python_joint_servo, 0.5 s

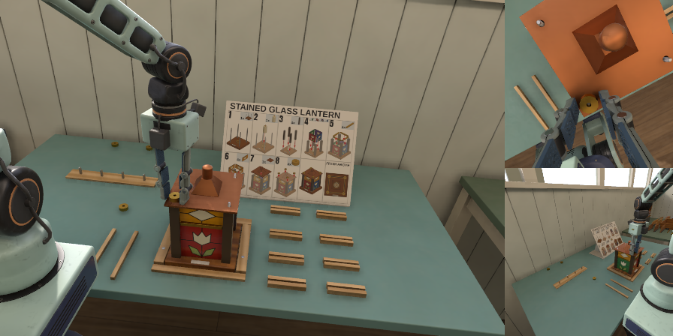R joints -2 -7 -45 132 -7 52 155, 241 -223 210, 1 -1 -100, -25 -97 1, 33. Torso joints 358. Base. Camera -375 -400 657, 86 2 -51, 7 -99 8
arm.servo_j([-0.032, -0.126, -0.792, 2.306, -0.119, 0.912, 2.713])
arm.gripper.move(0.033)
torso.move(0.358)
base.move(0.000, 0.000, 0.000)

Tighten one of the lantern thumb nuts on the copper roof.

arm.servo_j([-0.163, -0.149, -0.912, 2.309, -0.152, 0.913, 1.874])
